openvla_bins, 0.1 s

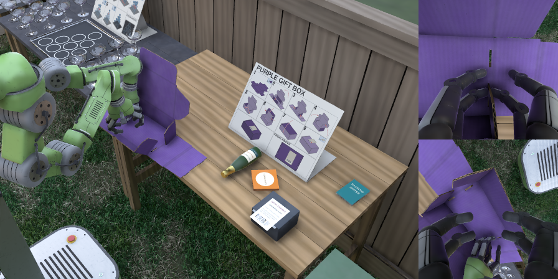R -313 -49 1699, 13 59 80, -94 34 -10, 45, tips 18 -31 131, 18 30 130, -18 31 131, -18 -31 130. L -360 -98 1900, -20 78 59, -73 -52 45, 37, tips 19 43 145, 18 -10 146, -18 -5 139, -18 9 140. Base. Camera 2033, 0 -72 -69

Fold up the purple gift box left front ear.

122 133 126 129 116 112 91 128 128 128 128 128 128 128 128 128 128 128 128 128 128 128 128 128 128 80 128 128 128 128 127 129 128 128 128 128 128 128 128 128 128
